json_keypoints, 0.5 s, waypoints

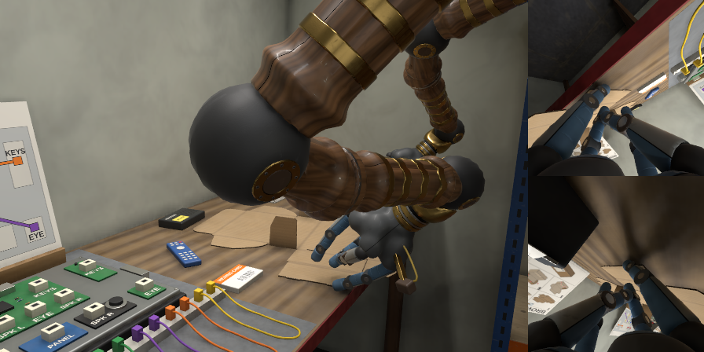R 710 -466 47, 54 46 -70, -56 82 11, 0, tips 0 29 159, 33 -1 190, -1 38 190, -32 4 190. L 489 59 46, 72 7 -70, -20 97 -12, 0, tips 0 -25 162, 31 2 190, -1 -34 190, -32 -4 189. Base. Camera 30 726 401, 68 -70 -22, -72 -70 1
{"right": {"points": [645.1, -521.5, 130.7, 716.0, -474.3, 45.6, 704.9, -457.8, 47.8], "thumb": [0.0, 29.3, 158.7], "index": [32.7, -1.3, 189.9], "middle": [-0.9, 37.9, 190.5], "ring": [-31.6, 3.7, 189.7]}, "left": {"points": [403.0, 50.8, 129.1, 486.8, 68.5, 44.5, 490.9, 49.1, 46.8], "thumb": [0.0, -25.5, 162.3], "index": [31.4, 2.2, 189.7], "middle": [-0.9, -34.2, 189.8], "ring": [-31.9, -3.8, 189.4]}, "base": [0.0, 0.0, 0.000]}

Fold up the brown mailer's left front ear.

{"right": {"points": [646.1, -524.6, 141.3, 714.1, -469.8, 58.4, 703.1, -453.6, 62.5], "thumb": [0.0, 31.1, 157.6], "index": [40.4, 15.8, 190.8], "middle": [-0.9, 35.8, 190.1]}, "left": {"points": [401.1, 54.1, 141.7, 487.7, 64.2, 58.6, 491.7, 45.1, 62.8], "thumb": [0.0, -26.6, 161.3], "index": [39.6, -14.9, 189.7], "middle": [-0.9, -32.8, 189.4], "ring": [-31.9, -4.0, 189.2]}, "base": [-0.1, 0.0, 0.000]}
